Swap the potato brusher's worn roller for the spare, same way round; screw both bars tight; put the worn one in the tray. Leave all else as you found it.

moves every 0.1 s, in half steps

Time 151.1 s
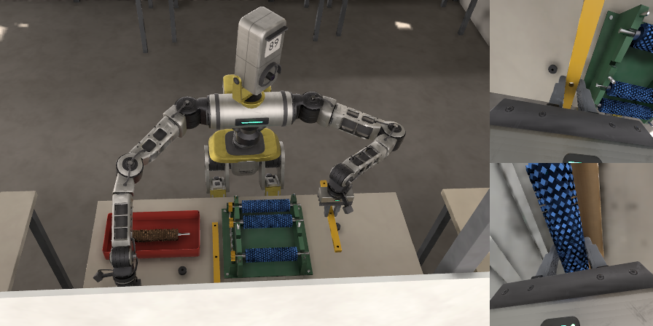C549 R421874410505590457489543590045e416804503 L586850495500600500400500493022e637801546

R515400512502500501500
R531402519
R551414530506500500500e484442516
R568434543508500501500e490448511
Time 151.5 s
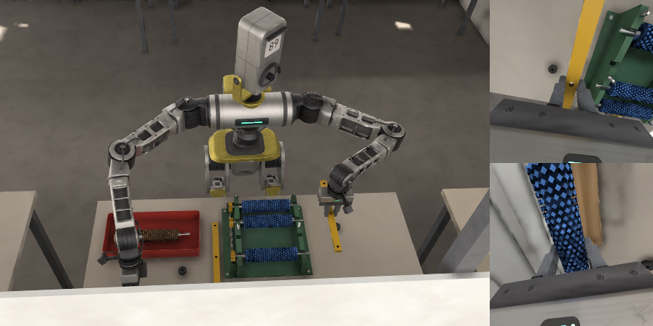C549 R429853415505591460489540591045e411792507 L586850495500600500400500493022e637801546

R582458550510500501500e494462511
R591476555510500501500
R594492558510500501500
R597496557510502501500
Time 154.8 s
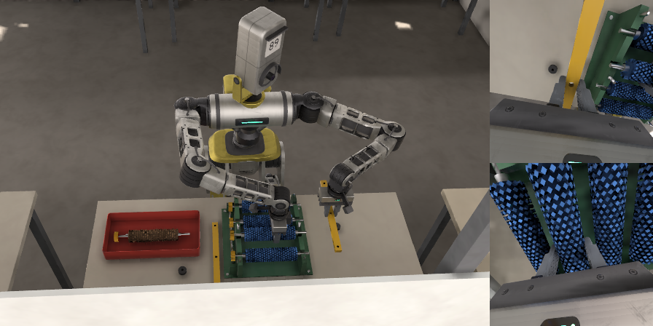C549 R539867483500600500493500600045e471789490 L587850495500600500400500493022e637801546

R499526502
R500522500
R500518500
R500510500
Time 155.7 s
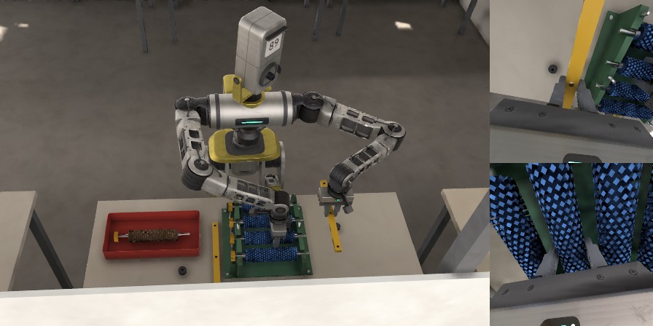C549 R539873483500600500493500600057e472792490 L587850495500600500400500493022e637801546

hold
hold
R500498500
R500486500
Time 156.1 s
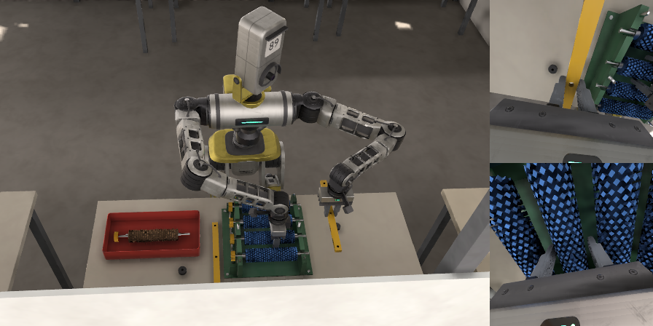C549 R539873483500600500493500600057e471793490 L587850495500600500400500493022e637801546

R500468500
R500440500
R494418498499496502500
R469418491500476500500
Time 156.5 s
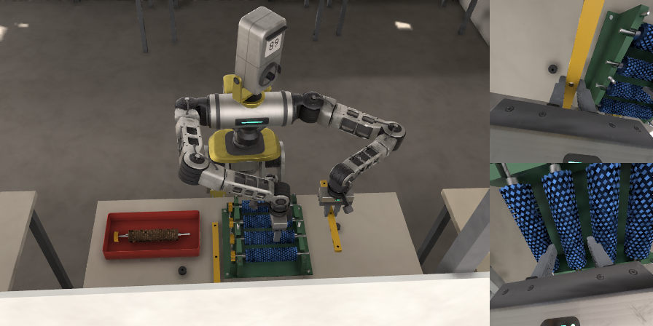C549 R538859483500600500490500599057e469786490 L587850495500600500400500493022e637801546

R440434485500452500500
R416464479502432501500
R403488475502422501500
R397500473500416500500
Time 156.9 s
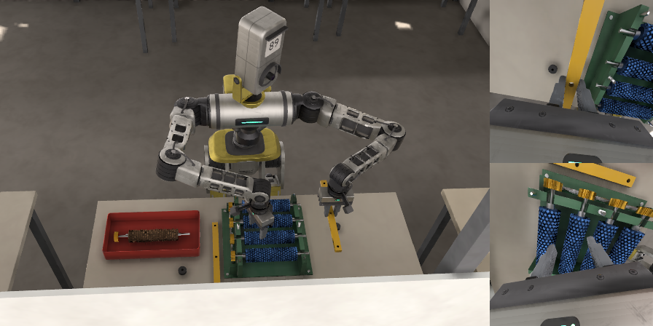C549 R519852478500600500443500582057e452782490 L587850495500600500400500493022e637801546

R397500474500414500500e406502516
R397500474499414502500e414500521
R397502474499416502500
R399510473500418500500
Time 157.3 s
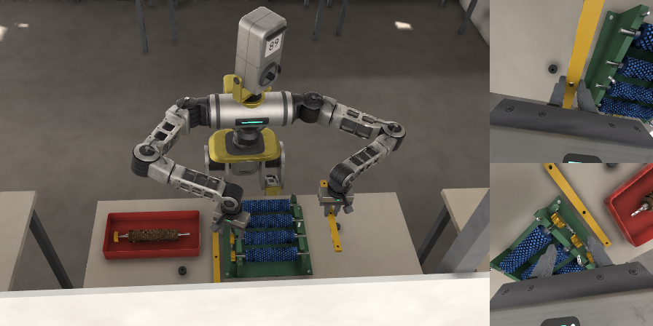C549 R500852473500600500408500540057e432783495 L587850495500600500400500493022e637801546

R405524475500422500500
R428550481499438502500
R455570489499460502500
R479562495501480503500
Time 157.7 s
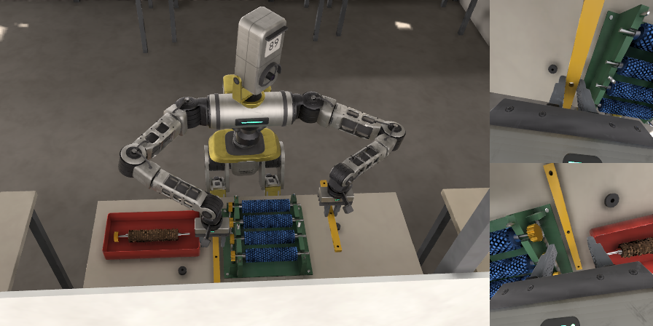C549 R484864469500600500400500494057e421790500 L587850495500600500400500493022e637801546

R492542497
R498520499
hold
hold
R502510501
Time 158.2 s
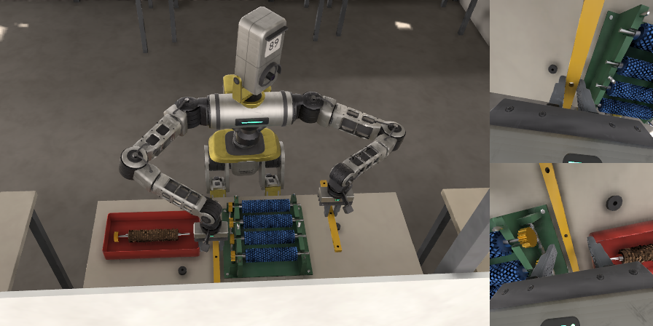C549 R483867469500600500400500493057e421792499 L587850495500600500400500493022e637801546

R500524500
R500548500e506518496
R498564499e512522496
R499568502
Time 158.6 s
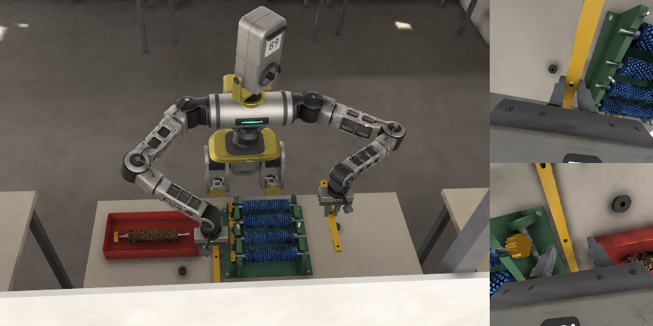C549 R483877469500600500400500493057e423796498 L586850495500600500400500493022e637801546

R500560500
R500544500
R498530499
R499516502
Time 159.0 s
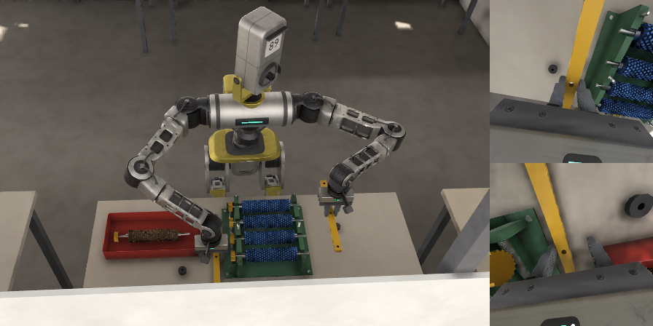C549 R483887469499600500400500493057e425801497 L587850495500600500400500493022e637801546

R500504500
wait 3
R500500500500500500460
R500500500500500500460
R500500500500500500460
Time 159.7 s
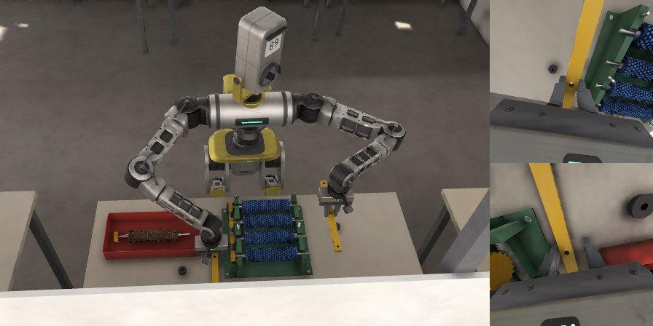C549 R483887469500600500400500493043e425801497 L587850495500600500400500493022e637801546

R500500500500500500472
hold
hold
R500498500
R500486500 L496500501
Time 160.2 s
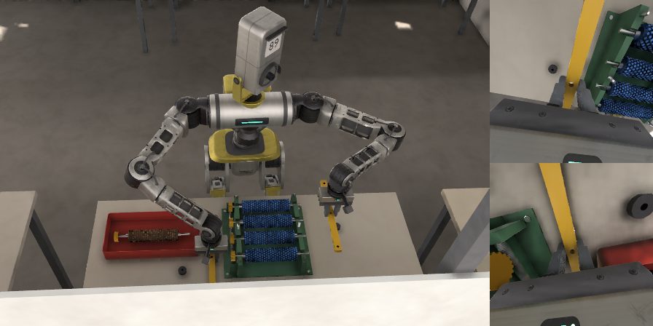C549 R483887469500600500400500493021e425801497 L586850495500600500400500493022e637801546

R500466500 L487498500
R500438500 L477498498
R502412501 L467498497
R507398505 L455498497
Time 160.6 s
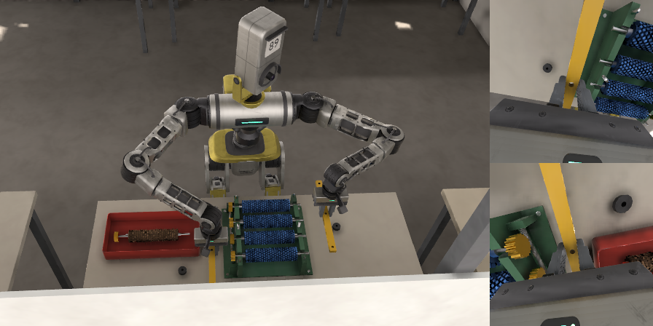C549 R483873469500600500400500493021e422796498 L581850494500600500400500493022e636801542

R513396511500500500500 L446498498
R527404524e506448502 L440498496
R544416537 L438500495
R562438552 L442506497e467500455
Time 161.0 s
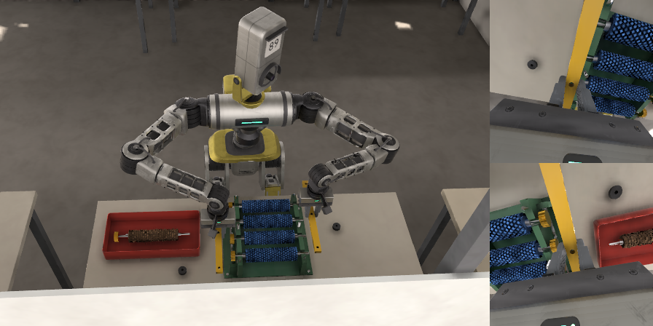C549 R490853475500600500400500493021e423785499 L568850494500600500400500493022e630803532

R572462559 L448514497
R572492561 L463522498
R564516554 L479528499
R539530533 L492524499
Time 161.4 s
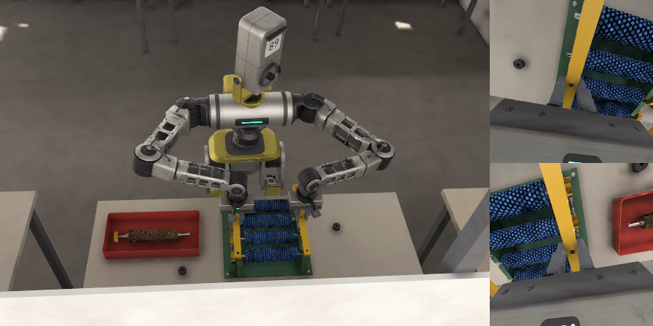C549 R505853487499600500400499493021e434783495 L561855493500600500400500493022e625805526

R516530514 L497514501
R504518501501502498500 L499506502
R500506500
hold
hold
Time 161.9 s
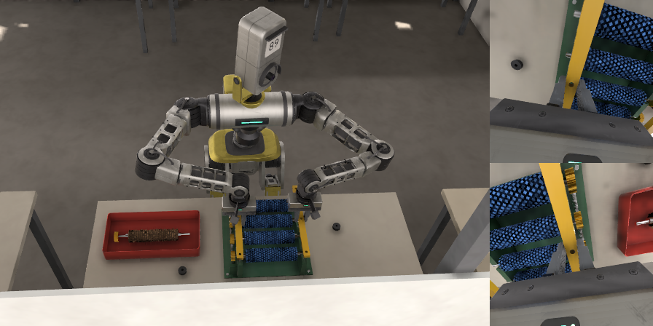C549 R506856487500600500400500494021e436785493 L561856493500600500400500493022e625806527

R500506500500498500500 L500506500
R501514498 L500514500
R501522498 L499520502
R500524500 L499522502
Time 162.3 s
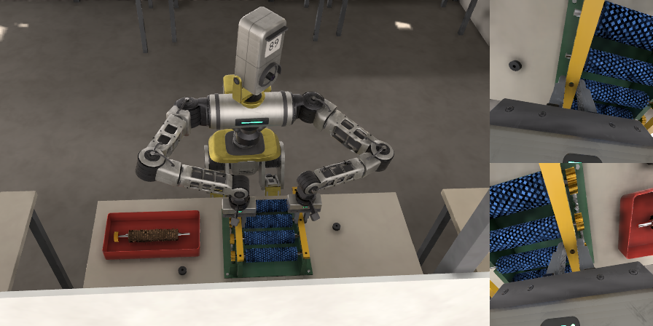C549 R506859487500600500400500493021e436787493 L561859493500600500400500493022e625807527

R499524502 L500526500
R500524500 L500526500
R500522500 L500522500
R500516500 L500516500
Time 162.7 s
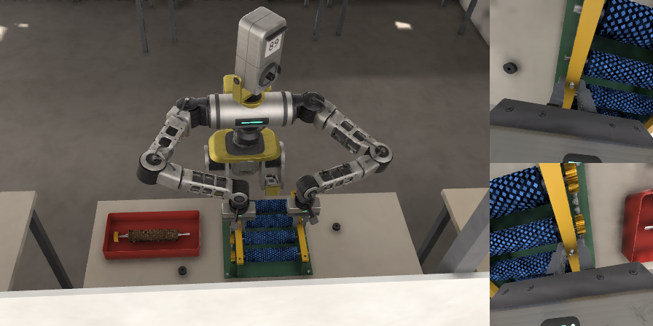C549 R506865487500600500400500493021e436790493 L561864493500600500400500493022e625809527

R500508500 L500508500
hold
hold
R499502502500500500523 L500500500500500500523
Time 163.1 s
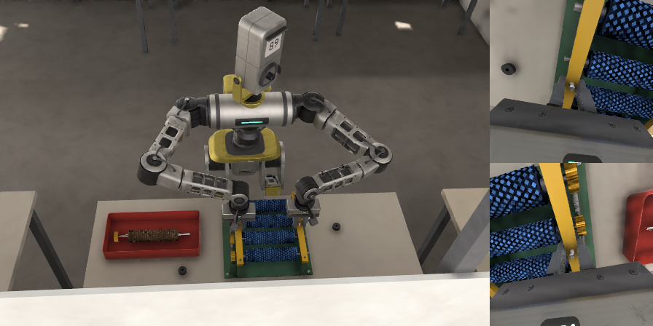C549 R506866487500600500400500493021e437790492 L561866493500600500400500493022e625810527

hold
hold
hold
R504496499 L502498501
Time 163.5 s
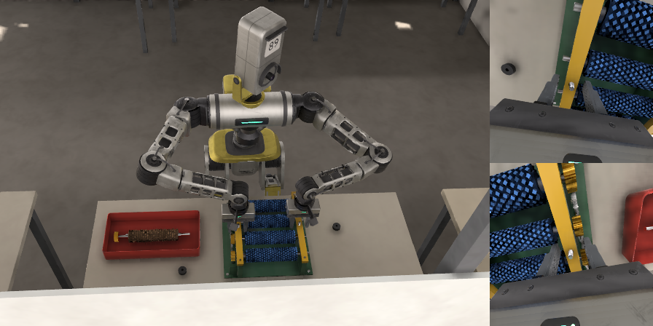C549 R505866487500600500400500493044e436790493 L561866493500600500400500493045e625810527

R504484499 L502486501
R503466499 L502468501
R487442489 L513446505500494500500
R467432478e462460518 L528434510500486500500
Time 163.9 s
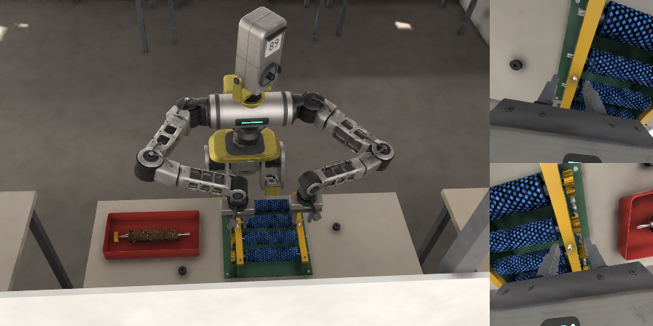C549 R504857486500600500400500493044e435787493 L563857494500600500400500490045e626807528

R439452462 L547452517500474500500
R419482446 L565480521500466500500
R409498439 L572496523503462499500
R407500438 L572500523503462499500
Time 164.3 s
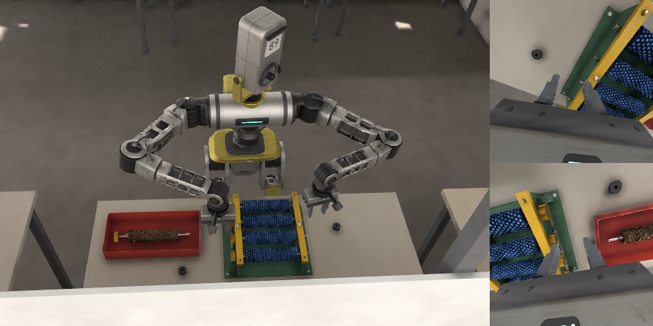C549 R486853474501600500400501493044e422785500 L577853498500600500406500466045e634803539

R405500439 L572500523500462500500
R405502439 L572502523500462500500
R409506440e465504526 L572508523500462500500
R412514442 L571516523500464500500
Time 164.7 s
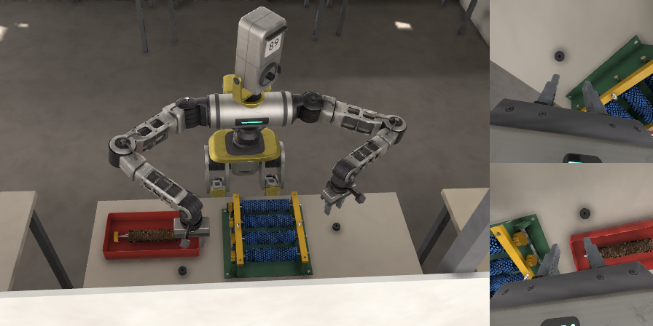C549 R466854462500600501400500493044e412787506 L592854503500600500420500441045e641802554

R432542453 L559542519500470500500
R454568469 L542566513500478500500
R477566486 L521564505501488498500
R493544495 L508544503
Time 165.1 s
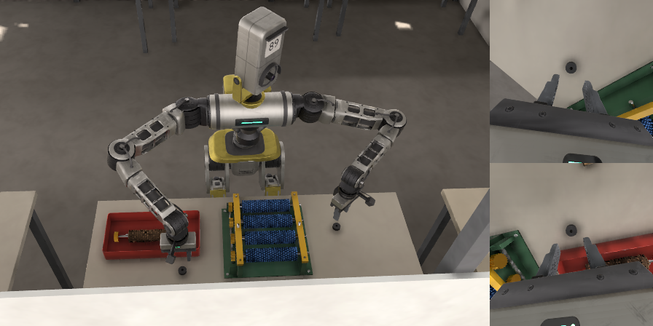C549 R458866456500600501400500493044e410792507 L600866506500600500429500430045e642802563

R500522500 L500522500
hold
hold
hold
R500510500500506500500 L500510500500492500500
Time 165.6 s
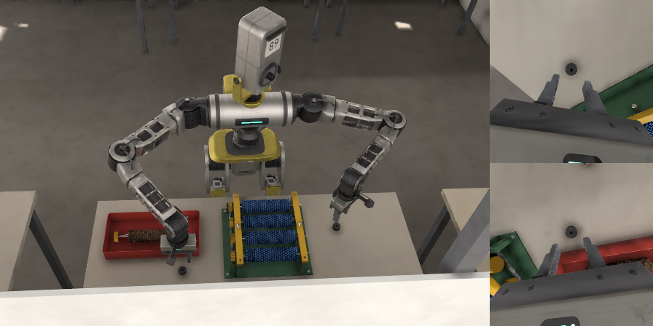C549 R458867456500600500400500493044e410793507 L600867506500600500428500430045e642803563

R500524500500512500500 L500524500500482500500e499498496
R502546501500518500500 L500540500500472500500
R499562502500524500500 L500550500500468500500
R499568502500518500500 L499562502500476500500
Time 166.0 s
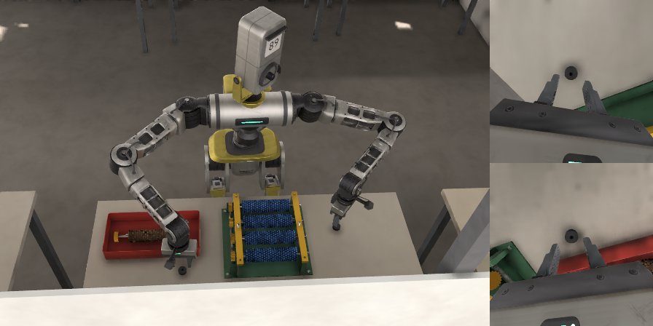C549 R458876456500600501400500506044e412797506 L600875506500600500442500418045e642804562

R500562500 L500566500500488500500
R500546500 L500556500
R500530500 L500536500
R500514500 L500516500
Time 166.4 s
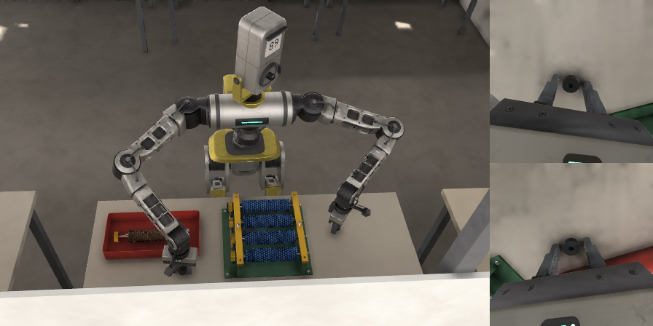C549 R458887456500600500400500509044e413801504 L600887506500600501447501415045e641808559

hold
hold
hold
R500500500500500500460 L500500500500500500460
R500500500500500500460 L500500500500500500460
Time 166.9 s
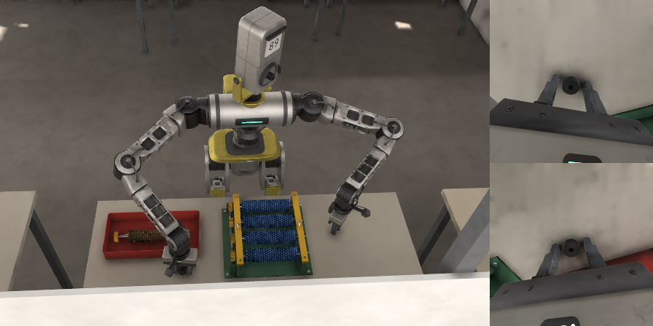C549 R458887456500600500400500508035e414802504 L600887506500600500447500415036e641808559

R500500500500500500464 L500500500500500500464
hold
R500494500 L500496500
R500482500e497484501 L500488500
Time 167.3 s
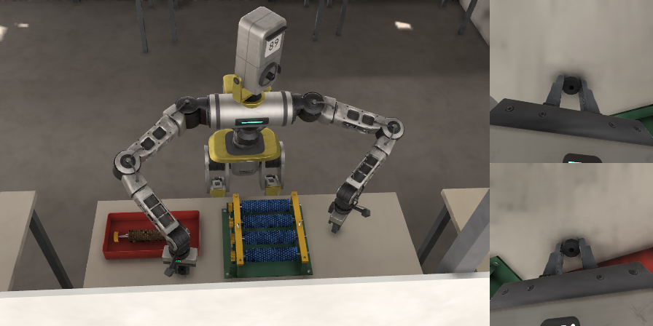C549 R458886456500600500400500508029e413802504 L600887506500600500447500415028e641808559

R500458500 L500470500
R500434500 L500452500
R504414501500498500500 L500436500
R509404505500494500500 L498424499500498500500
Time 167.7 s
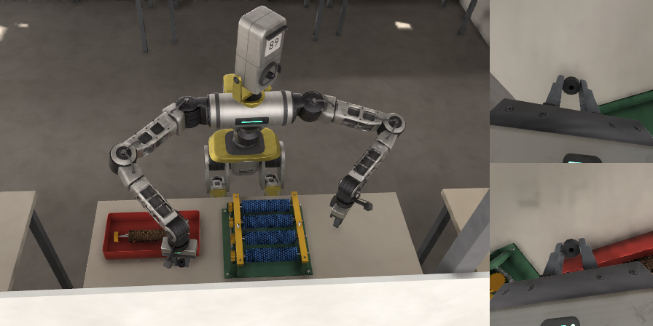C549 R458871456500600500400500507029e411795506 L600875506500600500447500415028e642805561

R519404513500486500500 L491420497500496500500
R532412524502476501500 L483420494500492500500
R549428534502464501500 L472424490500488500500
R565448544500452500500e519470490 L458434487500484500500
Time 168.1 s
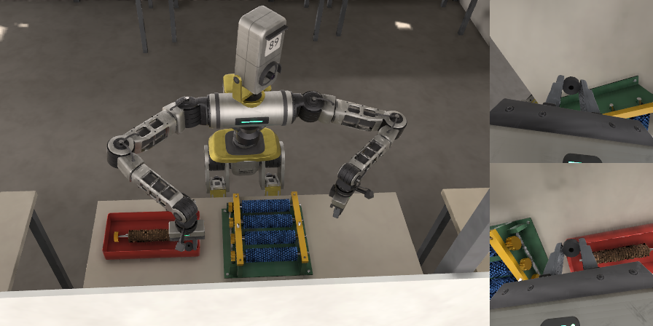C549 R467854462500600500401500486029e410788507 L595859504500600500453500412028e642802560

R575468552500444500500 L443448482500478500500
R580486556500440500500 L434460477500472500500e478496429
R582496556500438500500 L426474474500468500500
R581500558502438501500 L422488475500468500500
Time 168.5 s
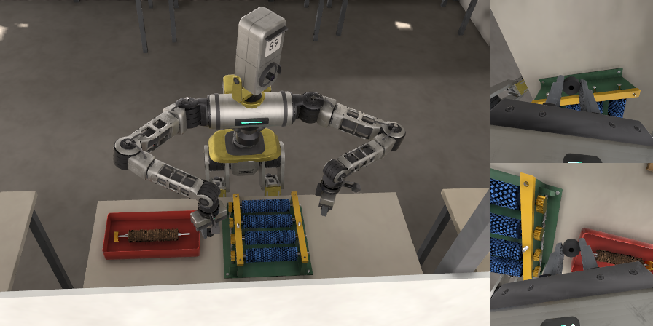C549 R484851474500600500417499444029e417785503 L580851499501600500472500404028e638801546

R583500559502438501500 L420496474499468502500
R584500557501438498500 L421500472499466502500
R577506552501442498500e559496472 L430508476500470500500
R566516547501450498500e557500476 L445522483500476500500
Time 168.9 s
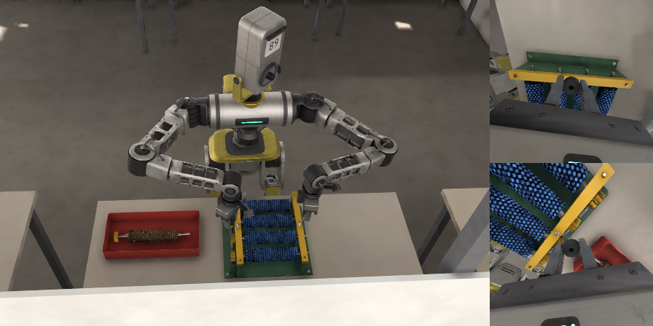C549 R501852486500600500449500414029e429784496 L564852494501600500495500400028e628804530

R548526534500464500500 L463530489499484502500
R524528517500482500500 L482528496
R509522505 L494516498
hold
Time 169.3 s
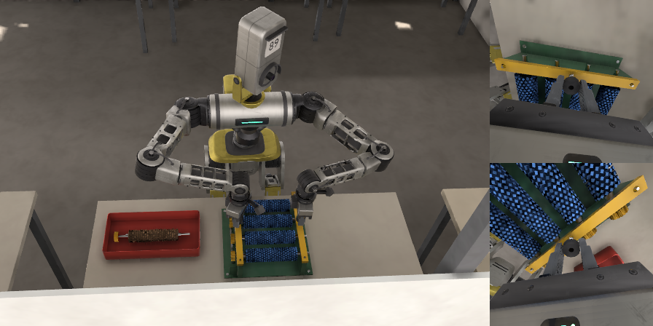C549 R506857489500600500461500408029e435786493 L561857493500600500500500400028e625807527

R500502500500500500500
R498500499
hold
hold
R500506500 L500508500
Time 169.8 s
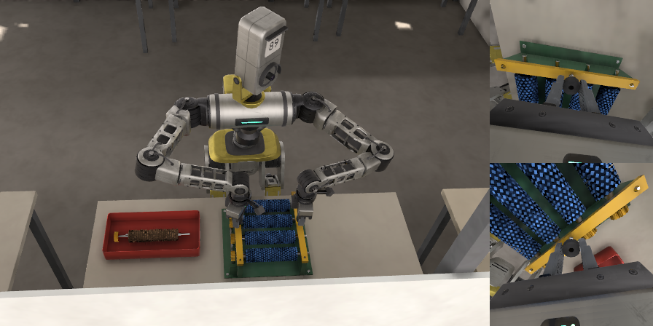C549 R506857489500600500461500408029e435786493 L561857493500600500500500400028e625807527

R500512500 L500514500
R500516500 L500516500
R500516500 L500516500
R500516500 L500516500
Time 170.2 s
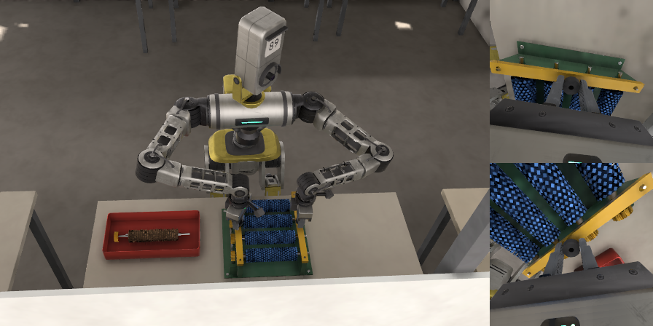C549 R506860489500600500461500408029e436788493 L561860493500600500500500400028e625808527

R500514500500508500500 L500514500500508500500
R500508500500546500500 L500508500500546500500
R500504500500588500500 L502504501500588500500
R500504500500608500500e500498500 L501504503500608500500e499488497
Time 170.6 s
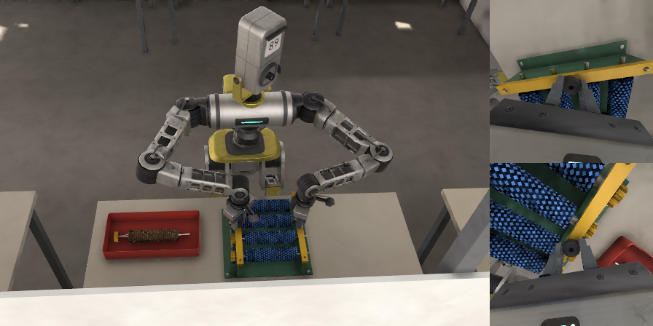C549 R506861489500600500426500433029e436789493 L561861493500600500458500409028e625809527

R498504499500614500500 L501504503500614500500
R498504499500614500500 L501504503500614500500
R498504499500614500500 L501504503500614500500
R498504499500614500500 L501504503500614500500
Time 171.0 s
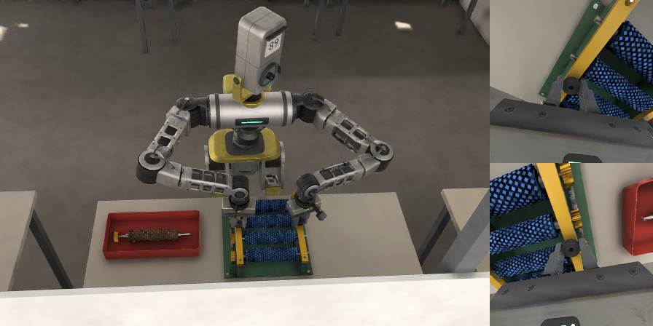C549 R506861489500600500400500509029e436789493 L561861493500600500405499470028e625807527

R498504499500616500500e502494501 L503504503501614498500
R498504499500616500500 L503504503501614498500e499488497
R498504499500614500500 L503504503501614498500
R498504499500614500500 L503504503501614498500
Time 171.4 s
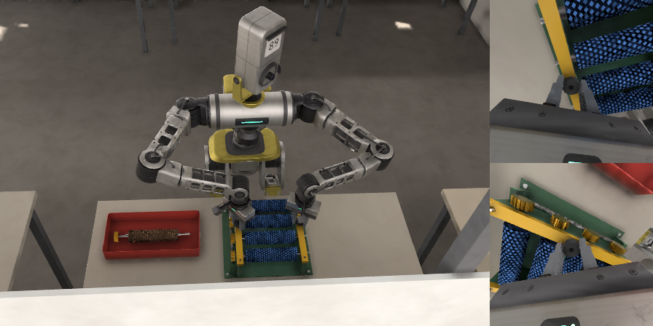C549 R506861489500600500440500580029e436788493 L560861493499600500414500550028e625805526

R498504499500614500500 L503504503501616498500
R497504501500614500500 L505504504501616498500
R497504501500614500500 L505504504501614498500e502492501
R497504501500614500500 L506504502501614498500
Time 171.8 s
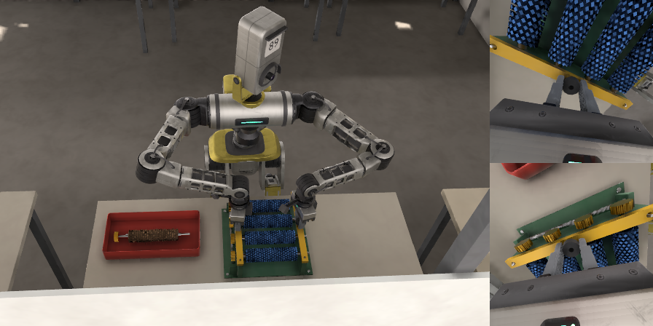C549 R506861489500600500519500598029e436788493 L560861493499600500480500598028e625804526

R497502501500616500500 L506504502499614497500
R497502501500616500500e502494501 L506504502499614497500
R497502501502614501500 L506504502500614500500
R497502501502614501500 L504504499500614500500e502490501
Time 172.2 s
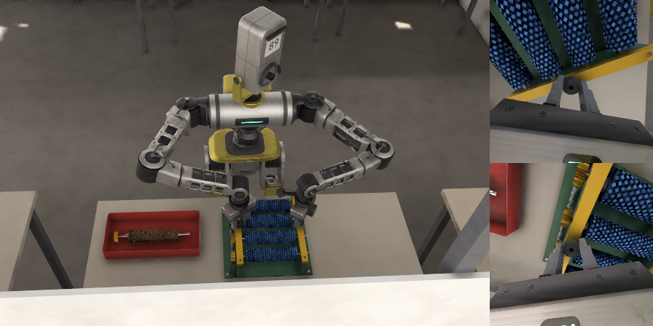C549 R506861489500600500580500560029e436788493 L560861493499600500551500586028e625803526

R497502501500614500500 L504504499498614499500
R497504501502614501500 L504504499498614499500
R497504501502614501500 L504504499498614499500
R497502501500614500500 L504504499500612500500
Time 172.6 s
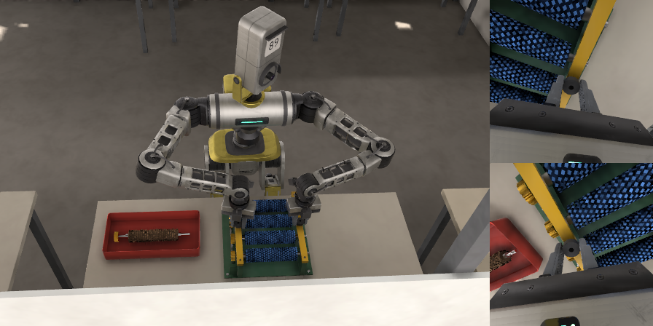C549 R506862489500600500596500471029e436788493 L561861493500600500599500510028e625802526

R499502502500614500500e500496500 L503504499500614500500e499490497
R499502502500614500500 L503504499500614500500
R499502502500606500500 L503504499500606500500
R499502502500568500500 L503504499500568500500
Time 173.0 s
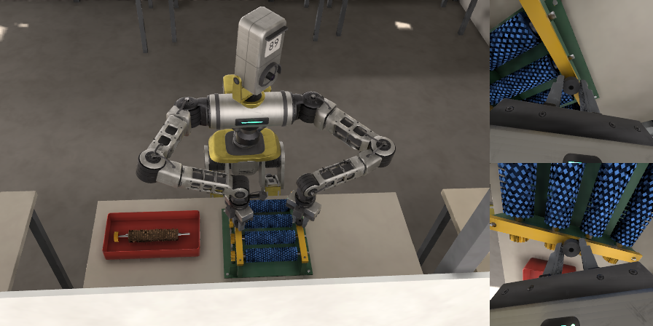C549 R506862489500600500548500412029e436788493 L561861493500600500578500438028e625800526

R499502502500526500500
hold
hold
R499502502500500500510 L502504501500502500511
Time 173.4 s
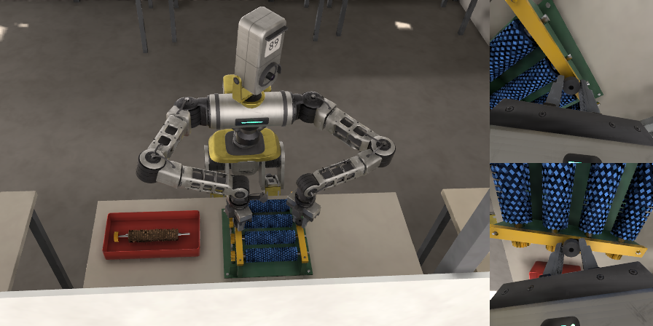C549 R506862489500600500543500410029e436788493 L561862493500600500575500434033e625800526

hold
L500500500500500500500
hold
R500500500500492500500 L498500499500492500500
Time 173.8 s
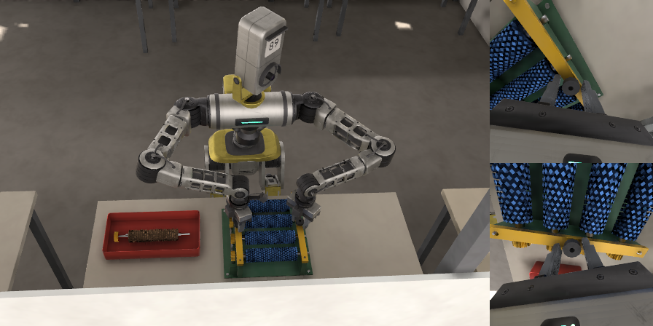C549 R506862489500600500544500410039e436788493 L561862493500600500576500434039e625800526

R500500500500454500500 L500500500500454500500
R500500500500412500500e500496500 L500500500500412500500
R500500500500390500500 L500500500500392500500
R500500500500388500500 L500500500500388500500
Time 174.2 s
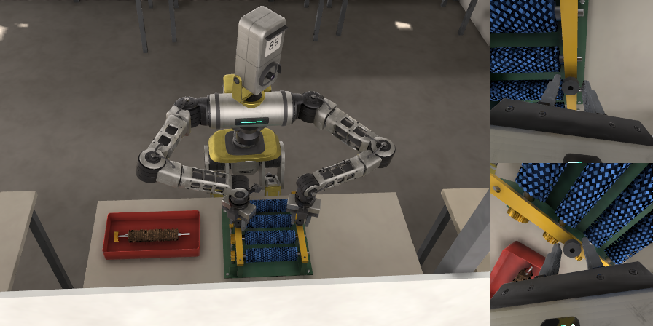C549 R506862490500600500589500454039e436788493 L561862493500600500600500492039e625801526

R501500498500388500500 L500500500500386500500e500502500
R500500500500386500500 L500500500500386500500
R500500500500386500500 L500500500500388500500
R500500500500388500500e502496501 L500500500500388500500
